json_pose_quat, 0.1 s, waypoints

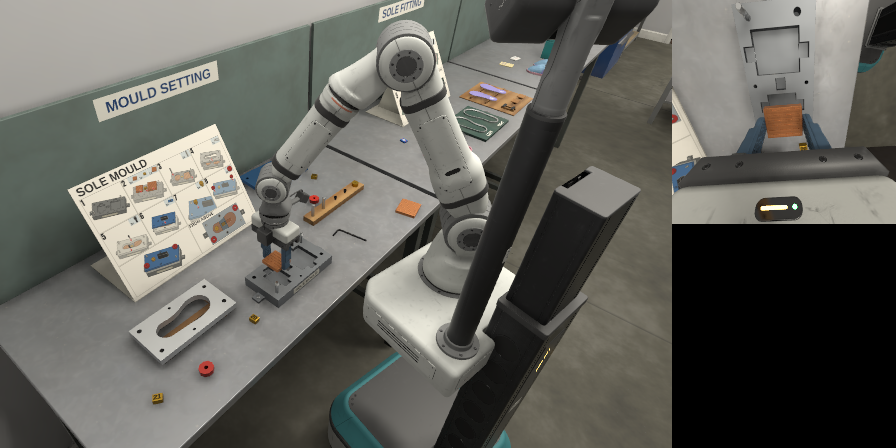R 354 314 97, 0 0 -100, -98 -22 0, 52. Base. Camera -323 750 885, 56 -52 -64, -64 -77 6
{"arm": {"position": [0.354, 0.314, 0.097], "rotation": [0.001, -0.781, 0.625, 0.002], "gripper": 0.052}, "base": [0.000, 0.000, 0.000]}

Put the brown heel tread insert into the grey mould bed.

{"arm": {"position": [0.355, 0.313, 0.084], "gripper": 0.042}, "base": [0.001, 0.000, 0.000]}
